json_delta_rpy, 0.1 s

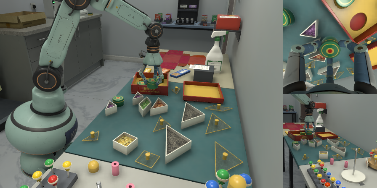R 428 139 110, 0 -1 -100, 96 29 0, 52, tips 0 -33 146, 29 17 146, -30 17 146. Base. Camera 492 -881 537, -10 89 -44, 99 12 0

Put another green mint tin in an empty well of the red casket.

{"arm": {"position": {"x": 6.4, "y": 25.8, "z": -0.1}, "rotation": {"roll": 0.0, "pitch": 0.1, "yaw": -0.4}, "grip": 0.26}}
